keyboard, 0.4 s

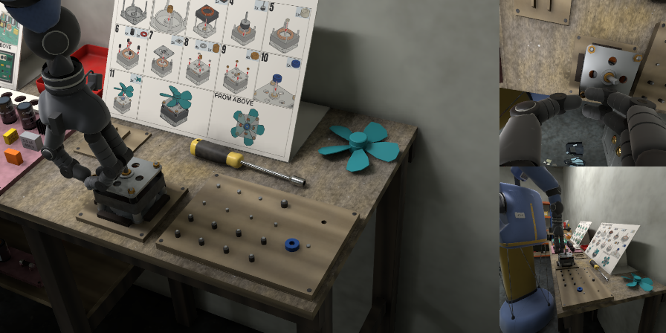R -307 700 884, 0 100 0, 93 0 -36, 1, tips 0 -13 160, 15 12 161, -15 10 160. Camera 766, -5 62 79, 100 7 0

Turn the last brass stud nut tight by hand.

> a2 w2 e26 x1 thumb 0 3 -4 index 0 -3 -3 middle 0 -2 -3
